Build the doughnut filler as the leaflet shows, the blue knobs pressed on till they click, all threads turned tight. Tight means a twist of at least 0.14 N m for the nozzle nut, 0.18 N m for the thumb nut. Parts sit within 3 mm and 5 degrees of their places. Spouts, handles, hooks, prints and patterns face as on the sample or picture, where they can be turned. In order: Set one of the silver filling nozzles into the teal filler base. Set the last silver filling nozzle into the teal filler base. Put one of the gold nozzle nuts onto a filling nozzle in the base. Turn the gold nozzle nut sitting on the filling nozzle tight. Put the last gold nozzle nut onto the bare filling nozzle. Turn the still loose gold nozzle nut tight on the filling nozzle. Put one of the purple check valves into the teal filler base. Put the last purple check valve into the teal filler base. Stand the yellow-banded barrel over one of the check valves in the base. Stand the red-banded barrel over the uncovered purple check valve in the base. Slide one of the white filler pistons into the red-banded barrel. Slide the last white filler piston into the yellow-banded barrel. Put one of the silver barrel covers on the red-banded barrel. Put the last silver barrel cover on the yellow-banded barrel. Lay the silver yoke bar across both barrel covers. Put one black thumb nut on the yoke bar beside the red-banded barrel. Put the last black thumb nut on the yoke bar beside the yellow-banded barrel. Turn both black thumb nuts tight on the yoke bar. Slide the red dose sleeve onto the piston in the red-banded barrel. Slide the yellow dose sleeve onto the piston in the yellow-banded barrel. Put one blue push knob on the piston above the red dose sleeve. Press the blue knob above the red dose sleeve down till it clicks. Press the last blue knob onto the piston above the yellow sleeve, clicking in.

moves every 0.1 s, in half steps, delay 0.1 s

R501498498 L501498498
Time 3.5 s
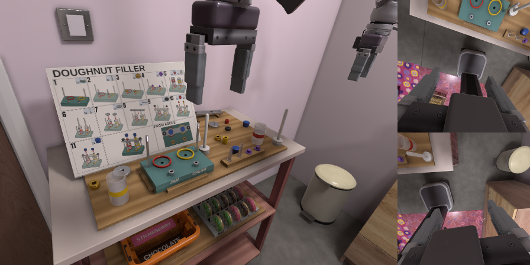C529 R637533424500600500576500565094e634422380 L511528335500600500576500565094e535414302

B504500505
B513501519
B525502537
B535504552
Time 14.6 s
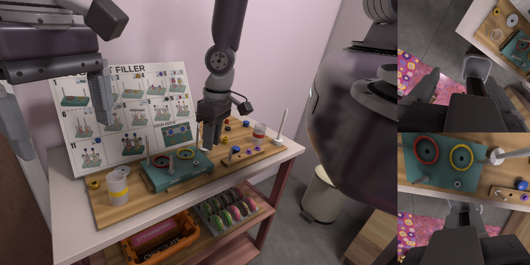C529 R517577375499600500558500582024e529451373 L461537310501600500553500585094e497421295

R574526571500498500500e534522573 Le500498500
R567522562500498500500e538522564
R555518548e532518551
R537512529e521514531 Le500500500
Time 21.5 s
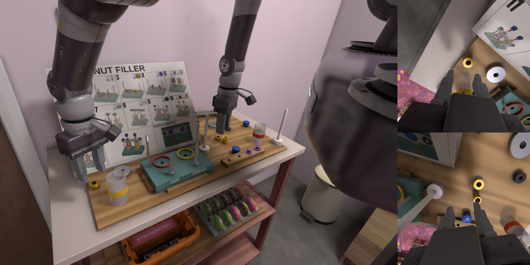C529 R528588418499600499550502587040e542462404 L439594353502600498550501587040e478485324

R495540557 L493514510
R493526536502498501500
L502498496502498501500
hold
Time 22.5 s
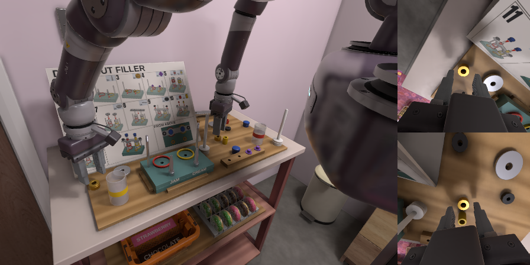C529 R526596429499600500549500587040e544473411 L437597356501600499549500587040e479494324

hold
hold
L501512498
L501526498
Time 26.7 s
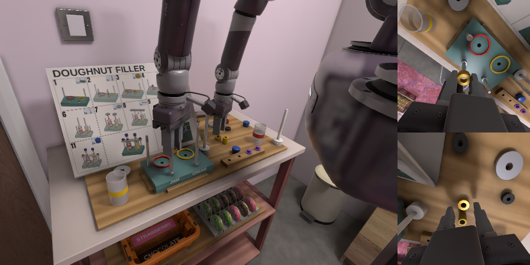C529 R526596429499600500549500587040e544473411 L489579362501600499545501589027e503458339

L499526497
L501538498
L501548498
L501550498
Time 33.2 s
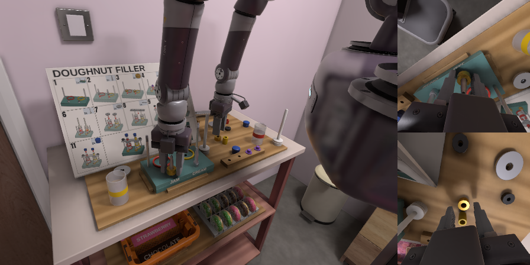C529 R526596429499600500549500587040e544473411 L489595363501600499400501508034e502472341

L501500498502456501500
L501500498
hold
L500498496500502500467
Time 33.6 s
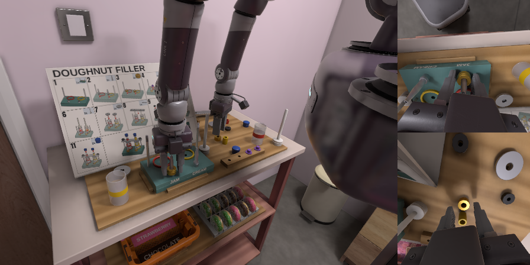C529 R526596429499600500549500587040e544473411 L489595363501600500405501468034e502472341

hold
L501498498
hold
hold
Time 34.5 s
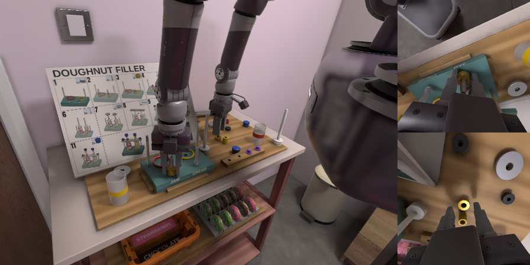C529 R526596429499600500549500587040e544473411 L489595362501600499402501521027e502472341

L501498498500612500500
L503498499500612500500
L503498497500612500500
L503498497501614498500
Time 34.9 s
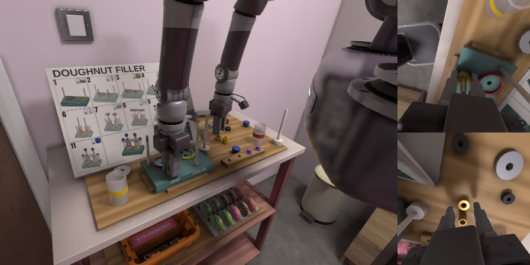C529 R526596429499600500549500587040e544473411 L488595363500600499448501586027e502472341

L503498497501614498500
L503498497500614500500
L503498497500614500500
Re501502498 L503498497498614499500e495500507
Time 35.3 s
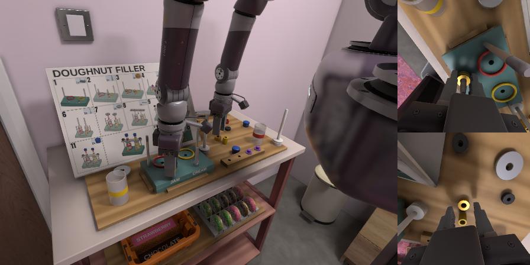C529 R526596429499600500549500587040e544473411 L488595363500600499519501598027e502472341

L503498497498614499500
L502498494499614497500
L502498494499612497500
L502498494500612500500
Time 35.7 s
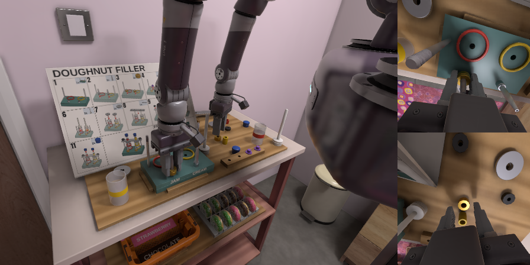C529 R526596429499600500549501587040e544473411 L489595363501600499585500552027e502472342

L502498494500612500500
L502498494500612500500
L502498494500612500500
L502498496498614499500
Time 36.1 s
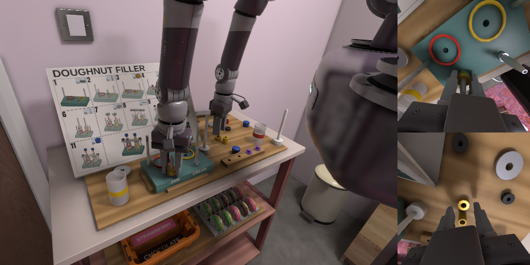C529 R526596429499600500549500587040e544473411 L489595363500600500593500463027e502472342

L502498496498614499500
L500498496500614500500
L500498496501612498500
L500498496500614500500
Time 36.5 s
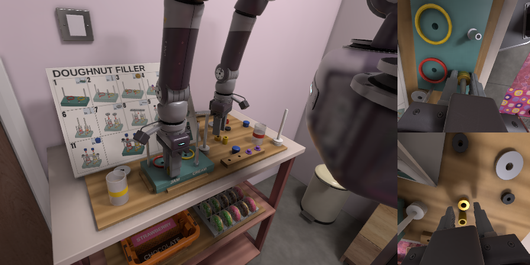C529 R526596429499600500549501587040e544473411 L489595363500600499545499411027e502472342

L500498496500612500500
L500498496500614500500
L500498496500612500500
L500498496500604500500
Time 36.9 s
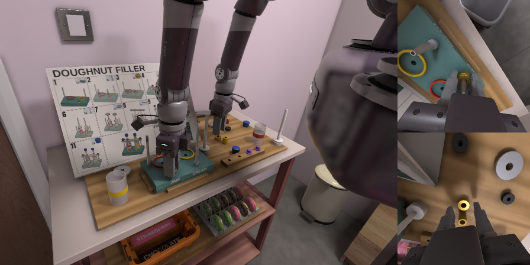C529 R526596429499600500549501587040e544473411 L489595363500600499455500411027e502472341

L501498498500566500500
L501498498500526500500
hold
hold
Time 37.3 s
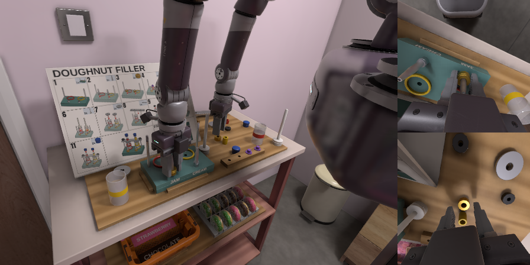C529 R526596429499600500549500587040e544473411 L489595363500600499430500428027e502472342

L501498498500498500510
L501498498500498500507
hold
hold
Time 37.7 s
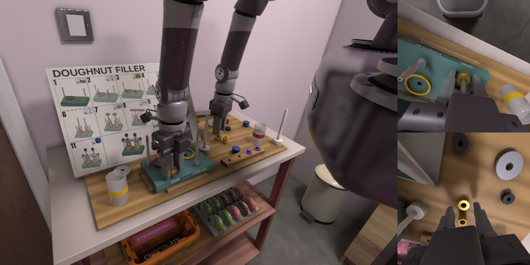C529 R526596429499600500549500587040e544473411 L489595363500600499431500428033e502472341

L500498496500492500500
L500498496500454500500
L502498496500414500500
L501498498500392500500
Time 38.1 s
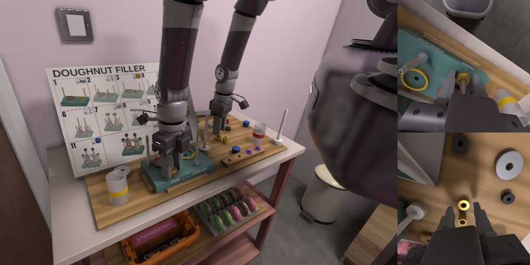C529 R526596429499600500549500587040e544473411 L489595362501600499457500410034e502472341

L501498498500388500500
L501498498499388502500
L501498498499386502500
L501498498500386500500
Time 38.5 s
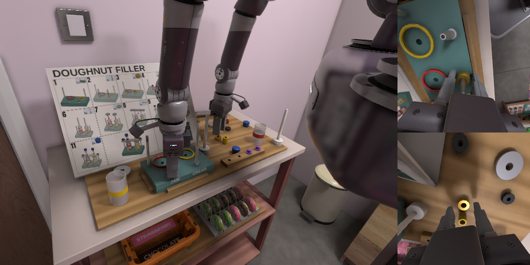C529 R526596429499600500549500587040e544473411 L489595363500600499538499407034e502472342

L502500496500388500500
L500500496500388500500
L501498498500386500500
L501498498500386500500
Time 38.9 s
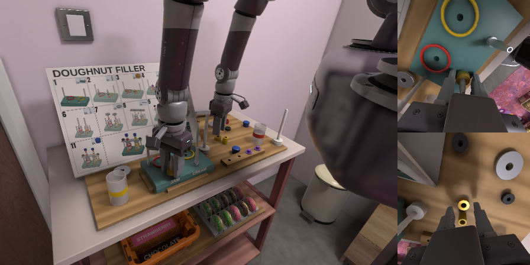C529 R526596429499600500549500587040e544473411 L489595362501600499594499465034e502472341

L501498498500386500500
L501498498500388500500
L501498498499388502500
L501498498499388502500
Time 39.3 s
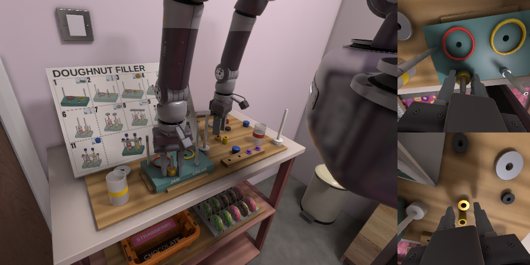C529 R526596429499600500549500587040e544473411 L489595363501600499589500545034e502472341

L501498498500386500500
L499498497502386501500
L500498496502388501500
L502498496500388500500
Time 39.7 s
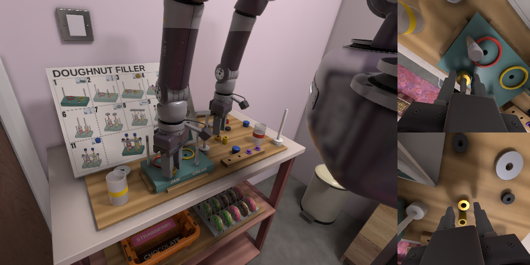C529 R526596429499600500549500587040e544473411 L489595363500600499527501596034e502472341

L501498498500386500500
L501498498500386500500
L501500498500386500500
L501500498499386502500
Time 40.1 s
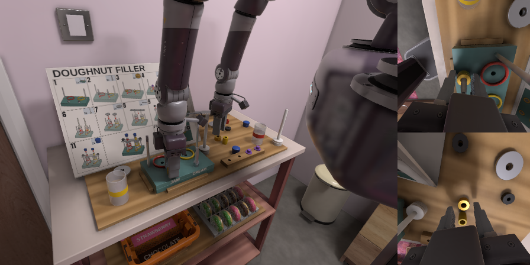C529 R526596429499600500549500587040e544473411 L489595362501600499456501590034e502472341

L501498498499388502500
L502498496502390501500
L502498496502386501500
L499498497500388500500
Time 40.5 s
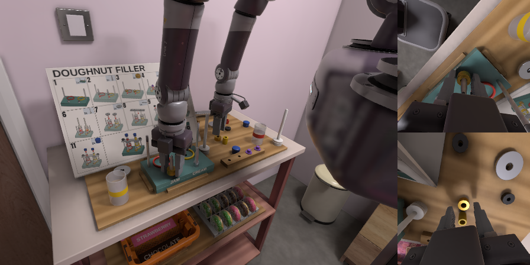C529 R526596429499600500549501587040e544473411 L489595362501600499404501529034e502472341

L500498500500394500500
L501498498500432500500
L502498496499474502500
hold
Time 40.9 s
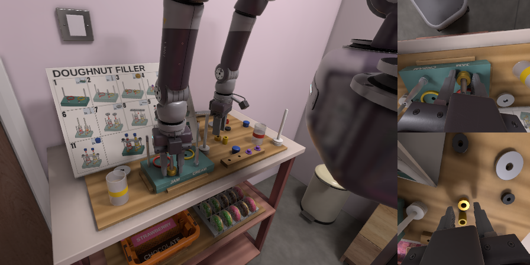C529 R526596429499600500549500587040e544473411 L489595362501600499405500468033e502472341

L501498498500500500467
hold
hold
hold
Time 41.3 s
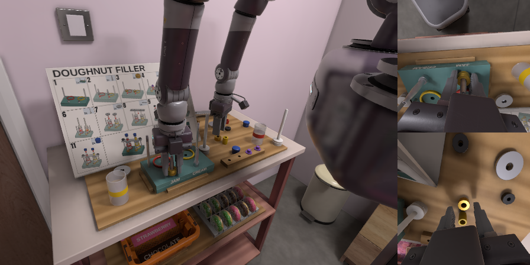C529 R526596429499600500549500587040e544473411 L489595362500600499405500468027e502472341

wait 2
L501498498500546500500
L501498498501592498500
L501498498501612498500
L501498498501614498500
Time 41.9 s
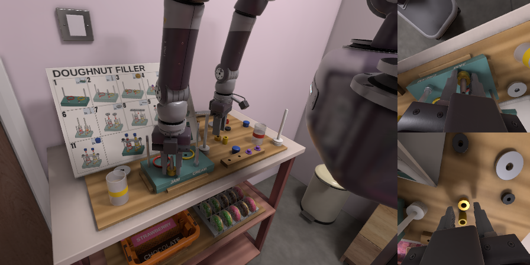C529 R526596429499600500549500587040e544473411 L489595362500600499401501510027e502472341

L501498498501612498500
L501498498501614498500
L503498499501614498500
L503498497501614498500
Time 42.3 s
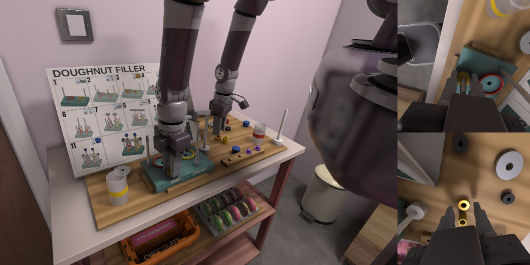C529 R526596429499600500549500587040e544473411 L489595363500600499449501586027e502472341

L503498497501614498500
L503498497498614499500
L502498496498614499500
L502498496500612500500
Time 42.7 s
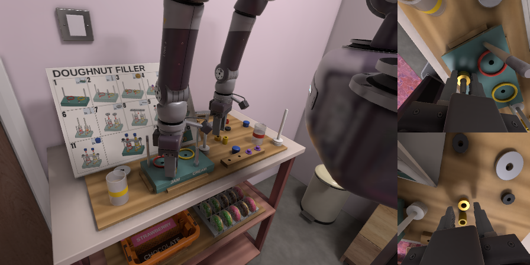C529 R526596429499600500549500587040e544473411 L489595363500600499518501598027e502472341

L502498496500614500500
L502498496498614499500
L502498496498614499500
L502498494500612500500
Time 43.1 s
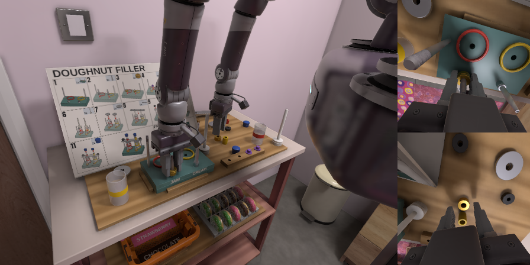C529 R526596429499600500549500587040e544473411 L489595363500600499585500553027e502472341

L502498494500614500500
L502498494498612499500
L502498496498614499500
L500498496500614500500
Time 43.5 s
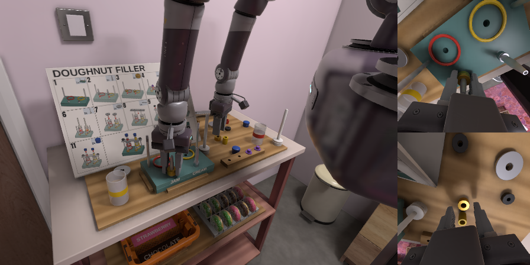C529 R526596429499600500549501587040e544473411 L489595363500600499596500474027e502472341

L500498496501614498500
L500498496501614498500
L500498496500614500500
L500498496500614500500
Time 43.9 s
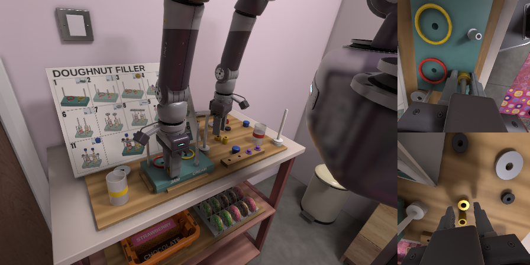C529 R526596429499600500549501587040e544473411 L489595363501600500545499411027e502472341

L500498496500612500500
L500498496500612500500
L500498496500612500500
L499498497500606500500
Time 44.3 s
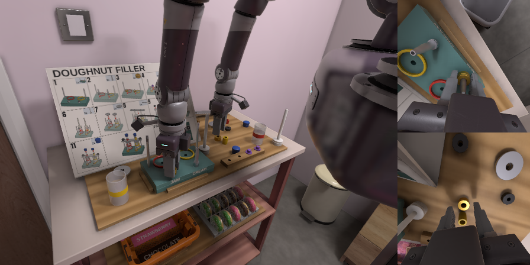C529 R526596429499600500549501587040e544473411 L489595363501600499465500406027e502472341

L499498497500566500500
L499498497500524500500
hold
hold
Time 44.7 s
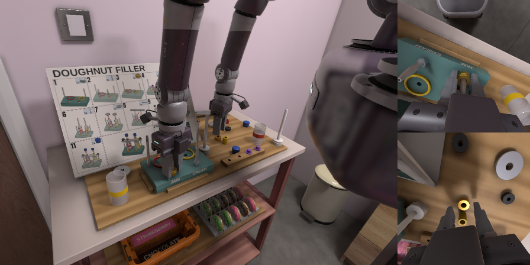C529 R526596429499600500549501587040e544473411 L489595363501600499431500428027e502473341

L499498497500500500510
L499498497500500500507
hold
hold
L503498497499492502500
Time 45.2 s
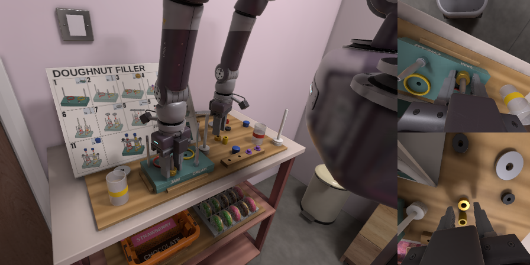C529 R526596429499600500549500587040e544473411 L489595362501600499431500428034e502472341

L503498497499454502500
L501498498500412500500
L499498497500392500500
L499500497500388500500
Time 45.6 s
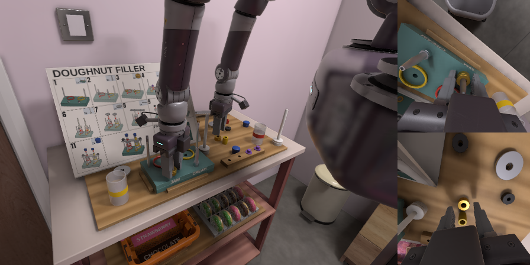C529 R526596429499600500549501587040e544473411 L489595363501600499457499410034e502472341

L501498498500386500500
L501498498499386502500
L502498496499386502500
L502498496500386500500
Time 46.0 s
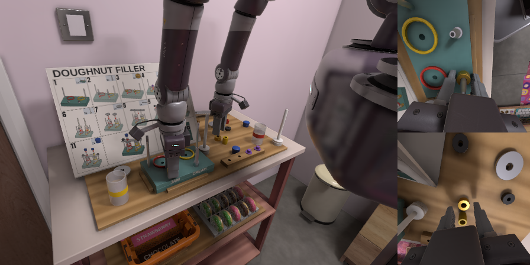C529 R526596429499600500549500587040e544473411 L489595363500600499547499412034e502473341

L501498498500388500500
L501498498500386500500
L501498498499388502500
L501498498499388502500
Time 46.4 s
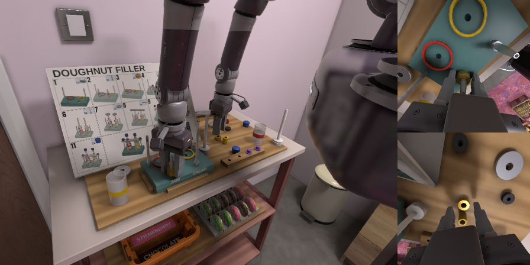C529 R526596429499600500549500587040e544473411 L489595362501600499594499465034e502473341

L501498498502388501500
L501498498502386501500
L499498497500386500500
L501500498500388500500
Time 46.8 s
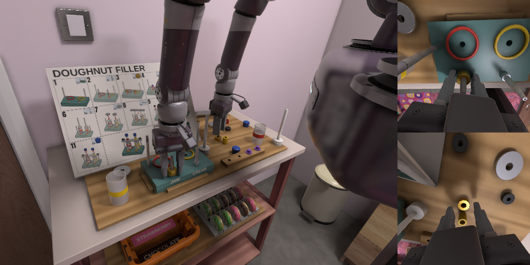C529 R526596429499600500549500587040e544473411 L489595363500600499589500546034e502472341

L502500496500388500500
L502498496500388500500
L501498498500386500500
L501498498500386500500
